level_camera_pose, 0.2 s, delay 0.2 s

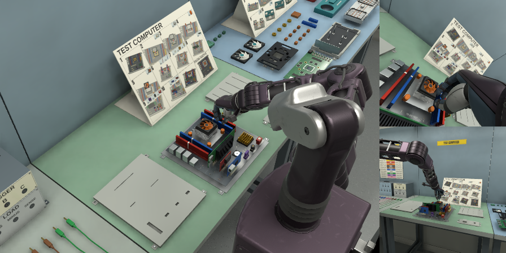R 107 927 929, -6 100 6, -64 -9 76, 8, tips 13 29 105, 20 50 105, 5 50 106, -8 34 55, -18 33 50. Base. Camera 1043, 0 72 70, 100 0 0
R527732482494600506436491576008t500500500i500500500m500500500r500500500l500500500 B500500500

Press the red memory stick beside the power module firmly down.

R526732483494600506436492576008
